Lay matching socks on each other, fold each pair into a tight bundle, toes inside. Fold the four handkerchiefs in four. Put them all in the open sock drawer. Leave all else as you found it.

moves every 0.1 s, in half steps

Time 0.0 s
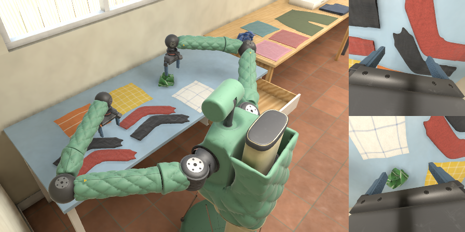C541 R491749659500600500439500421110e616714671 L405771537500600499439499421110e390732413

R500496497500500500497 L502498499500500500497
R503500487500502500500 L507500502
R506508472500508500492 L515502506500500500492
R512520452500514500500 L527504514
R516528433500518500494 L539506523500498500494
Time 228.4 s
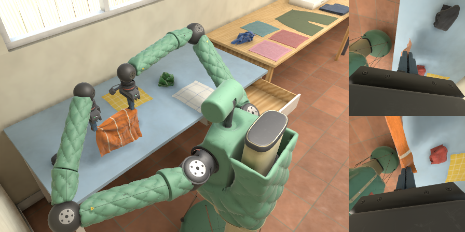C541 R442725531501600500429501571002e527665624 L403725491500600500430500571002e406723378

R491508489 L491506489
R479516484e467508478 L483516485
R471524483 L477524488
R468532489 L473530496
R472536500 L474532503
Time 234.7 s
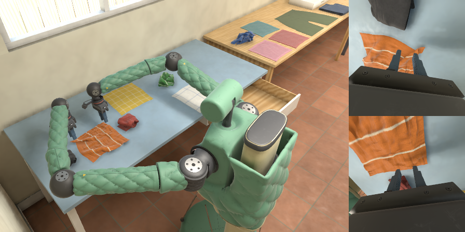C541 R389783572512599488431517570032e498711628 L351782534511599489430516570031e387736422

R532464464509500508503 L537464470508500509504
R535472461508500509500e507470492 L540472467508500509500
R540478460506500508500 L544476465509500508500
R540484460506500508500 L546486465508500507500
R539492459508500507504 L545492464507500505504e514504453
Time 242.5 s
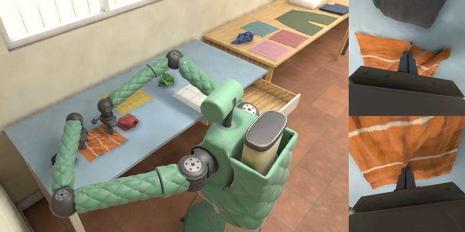C541 R399798559501600500426501568002e499708629 L364798529500600500433500574002e391743405

R506444501500506500500 L502444499501496502500
R504438502500506500500 L502438499501494502500
R504438502500506500500 L502440499
R501444502 L499442498497498500500e497482513
R498442504e500484490 L497440500e497480515
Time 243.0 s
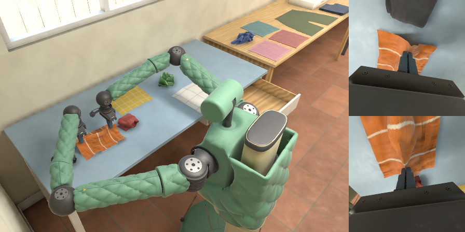C541 R399784560501600500430501571002e502701628 L363784528500600500430500572002e391739405

R495442507 L497442497e497482513
R492440509 L497442497
R489444512 L495444497
R486448514 L491446502
R479452519 L483452508500498500500
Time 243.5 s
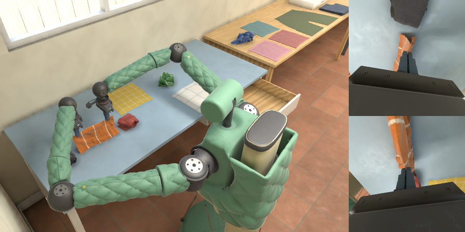C541 R396771562501600500430501571002e504695627 L361770528500600500430500572002e391734407

R476458522 L477458516
R479472522 L475472517
R484486518 L480482516
R493494511 L489492509
R500496503501500502500 L498494504
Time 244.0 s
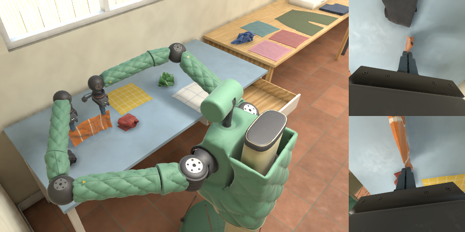C541 R391765567501600500430501571002e503695625 L356765532500600500430501571002e390732412

hold
hold
R504496502
hold
hold
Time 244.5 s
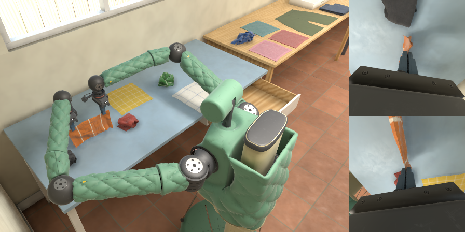C541 R391765567500600500429500571002e503695626 L355765532500600500430500571002e390732412

hold
hold
hold
hold
hold
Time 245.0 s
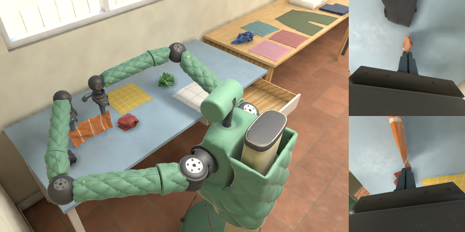C541 R391765567500600500429500571002e503695626 L355765532500600500430500571002e390732412

hold
hold
hold
hold
hold
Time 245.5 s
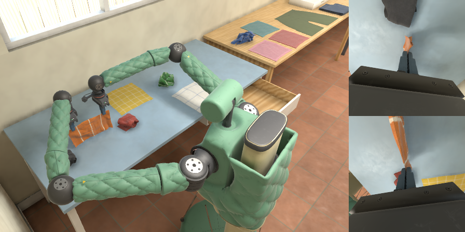C541 R391765567500600500429500571002e503695626 L355765532500600500430500571002e390732412

hold
hold
R504506499 L504504499
R507514497 L506514495e498506504
R512524493 L512524490e501510494
